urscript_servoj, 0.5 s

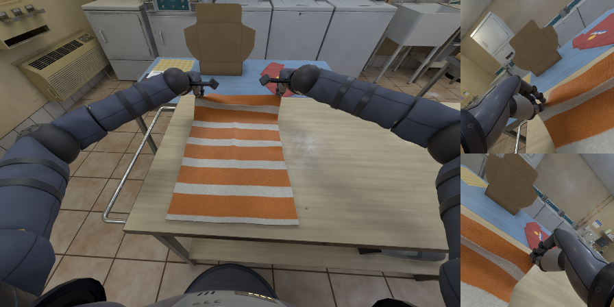R joints 88 35 -89 86 35 -57 68, 735 -153 979, 39 0 -92, 92 0 39, 0, tips 17 44 124, 23 50 126, 7 48 126, -10 43 56, -22 42 51. L joints 77 34 -75 83 30 -58 59, 743 163 958, 39 0 -92, -92 0 -39, 0, tips 16 -40 125, 27 -52 125, 4 -51 124, -10 -43 56, -22 -42 51. Torso joints 627. Base. Head 3 50. Camera 126 4 1334, 64 3 -77, 5 -100 0
servoj([1.5376, 0.6045, -1.5514, 1.4965, 0.6102, -0.9992, 1.1916]) # right
rq_move(255) # right
set_thumb([0.017, 0.044, 0.124]) # right
set_index([0.023, 0.050, 0.126]) # right
set_middle([0.007, 0.048, 0.126]) # right
set_ring([-0.010, 0.043, 0.056]) # right
set_little([-0.022, 0.042, 0.051]) # right
servoj([1.3445, 0.5918, -1.3113, 1.4544, 0.5262, -1.0123, 1.0359]) # left
rq_move(255) # left
set_thumb([0.016, -0.040, 0.125]) # left
set_index([0.027, -0.052, 0.125]) # left
set_middle([0.004, -0.051, 0.124]) # left
set_ring([-0.010, -0.043, 0.056]) # left
set_little([-0.022, -0.042, 0.051]) # left
set_torso([0.627])
set_base([0.000, 0.000, 0.0000])
set_head([0.0540, 0.8739])

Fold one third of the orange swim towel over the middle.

servoj([1.5322, 0.6137, -1.5469, 1.5141, 0.5818, -0.9976, 1.2099]) # right
rq_move(254) # right
set_thumb([0.018, 0.071, 0.110]) # right
set_index([0.019, 0.035, 0.119]) # right
set_middle([0.004, 0.033, 0.116]) # right
set_ring([-0.011, 0.043, 0.056]) # right
servoj([1.3376, 0.5993, -1.3095, 1.4737, 0.4965, -1.0108, 1.0540]) # left
set_thumb([0.019, -0.069, 0.111]) # left
set_index([0.020, -0.037, 0.119]) # left
set_middle([0.005, -0.040, 0.119]) # left
set_little([-0.021, -0.041, 0.051]) # left
set_base([0.000, 0.000, -0.0001])
